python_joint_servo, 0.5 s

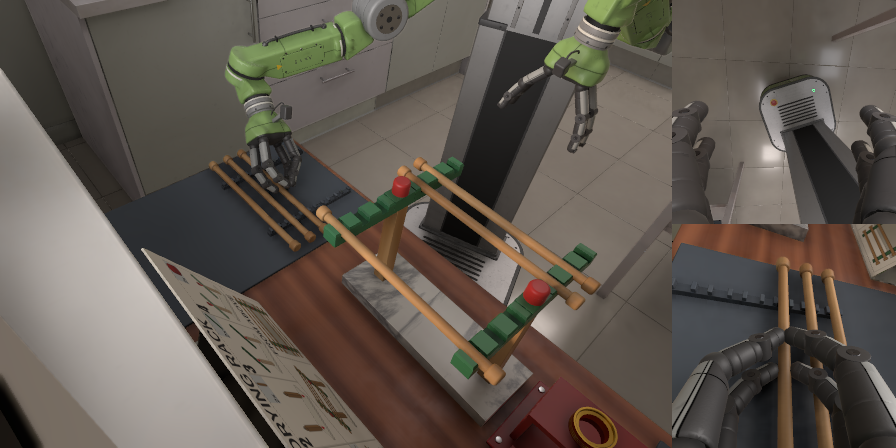R joints 39 2 44 33 84 -106 0, 539 -317 38, 44 65 -63, 90 -31 30, 0, tips 18 -6 146, 18 7 146, -18 12 147, -18 -12 147. L joints -19 -66 86 102 117 158 -154, 301 95 214, 7 -12 -99, -30 -95 10, 126, tips 18 74 147, 18 -74 147, -18 -74 147, -18 74 147. Torso joints 737. Base. Camera 1111 96 652, -62 -31 -72, -50 87 5
right.servo_j([0.678, 0.041, 0.771, 0.581, 1.474, -1.846, -0.007])
right.gripper.move(0.000)
right.move_thumb(0.018, -0.006, 0.146)
right.move_index(0.018, 0.007, 0.146)
right.move_middle(-0.018, 0.012, 0.147)
right.move_ring(-0.018, -0.012, 0.147)
left.servo_j([-0.336, -1.148, 1.498, 1.789, 2.046, 2.760, -2.691])
left.gripper.move(0.126)
left.move_thumb(0.018, 0.074, 0.147)
left.move_index(0.018, -0.074, 0.147)
left.move_middle(-0.018, -0.074, 0.147)
left.move_ring(-0.018, 0.074, 0.147)
torso.move(0.737)
base.move(0.000, 0.000, 0.000)

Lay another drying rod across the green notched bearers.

right.servo_j([0.669, -0.072, 0.979, 0.646, 1.537, -1.971, 0.190])
right.move_thumb(0.018, -0.003, 0.145)
right.move_index(0.018, 0.004, 0.145)
right.move_middle(-0.018, 0.006, 0.145)
right.move_ring(-0.018, -0.006, 0.145)
